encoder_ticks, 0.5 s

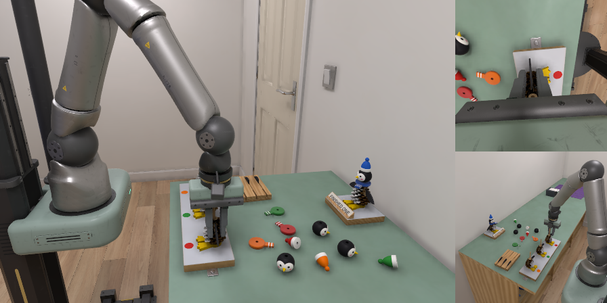R joints 31 19 -1 126 1 35 -124, 375 -214 81, 0 0 -100, -100 0 0, 18. Torso joints 481. Base. Camera 303 -783 485, 16 92 -35, 99 -17 0
2406,2267,2033,3479,2061,2448,642,18,481,0,0,2048

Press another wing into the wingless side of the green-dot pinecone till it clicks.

2399,2208,2027,3457,2059,2528,677,18,481,0,0,2048
